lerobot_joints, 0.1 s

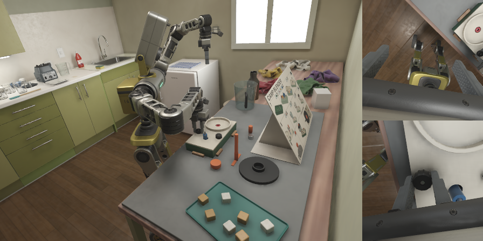R joints 92 54 -93 134 -90 89 9, 313 -174 1019, 0 0 -100, 94 -34 0, 30. L joints 151 30 -118 90 -40 99 -129, 376 145 1311, 0 0 -100, 0 -100 0, 110. Torso joints 476. Base. Camera 383 -1108 1589, -15 87 -47, 99 10 -12
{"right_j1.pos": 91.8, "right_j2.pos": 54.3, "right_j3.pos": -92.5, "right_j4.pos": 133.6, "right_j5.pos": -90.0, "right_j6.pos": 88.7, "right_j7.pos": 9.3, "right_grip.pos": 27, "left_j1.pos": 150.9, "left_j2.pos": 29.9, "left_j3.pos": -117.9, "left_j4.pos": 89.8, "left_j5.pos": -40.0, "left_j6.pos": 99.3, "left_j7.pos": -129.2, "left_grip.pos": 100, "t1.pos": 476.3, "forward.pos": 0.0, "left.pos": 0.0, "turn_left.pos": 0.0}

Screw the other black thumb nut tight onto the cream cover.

{"right_j1.pos": 92.5, "right_j2.pos": 54.2, "right_j3.pos": -93.5, "right_j4.pos": 133.6, "right_j5.pos": -90.0, "right_j6.pos": 88.1, "right_j7.pos": 29.7, "right_grip.pos": 0, "left_j1.pos": 150.8, "left_j2.pos": 30.0, "left_j3.pos": -117.9, "left_j4.pos": 90.1, "left_j5.pos": -40.0, "left_j6.pos": 99.0, "left_j7.pos": -129.2, "left_grip.pos": 100, "t1.pos": 477.9, "forward.pos": 0.0, "left.pos": 0.0, "turn_left.pos": 0.0}
